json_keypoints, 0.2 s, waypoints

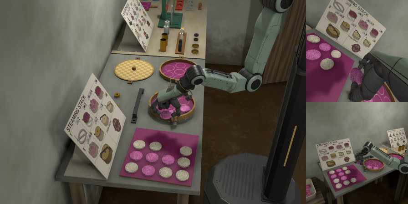R 489 299 106, 0 1 -100, 100 4 0, 31, tips 21 22 132, 22 90 133, 8 53 76, -13 51 68. Base. Camera 176 1644 1214, 22 -77 -60, -96 -27 0
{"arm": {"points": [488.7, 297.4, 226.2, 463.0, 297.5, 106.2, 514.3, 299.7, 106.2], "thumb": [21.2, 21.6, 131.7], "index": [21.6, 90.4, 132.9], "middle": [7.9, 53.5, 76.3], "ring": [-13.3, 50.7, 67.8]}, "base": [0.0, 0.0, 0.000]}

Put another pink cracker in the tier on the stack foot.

{"arm": {"points": [509.0, 262.9, 236.2, 491.1, 265.8, 116.2, 526.9, 259.7, 116.2], "thumb": [21.1, 27.5, 130.4], "index": [22.2, 84.7, 131.8], "middle": [7.9, 53.5, 76.2], "ring": [-13.3, 50.7, 67.7]}, "base": [0.0, 0.0, -0.001]}
